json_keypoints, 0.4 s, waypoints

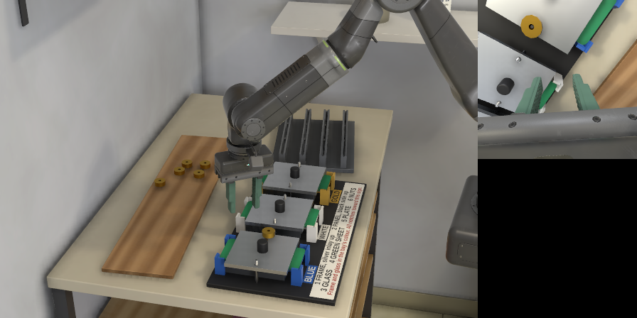R 574 225 96, 3 -2 -100, 73 68 1, 42. Base. Camera 17 1526 948, 35 -81 -47, -92 -39 -2
{"arm": {"points": [569.8, 227.5, 215.8, 550.8, 204.1, 95.5, 596.2, 246.4, 96.1]}, "base": [0.0, 0.0, 0.000]}

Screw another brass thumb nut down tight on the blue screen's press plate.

{"arm": {"points": [706.6, 156.5, 202.4, 703.2, 125.2, 82.5, 731.9, 180.3, 83.4]}}
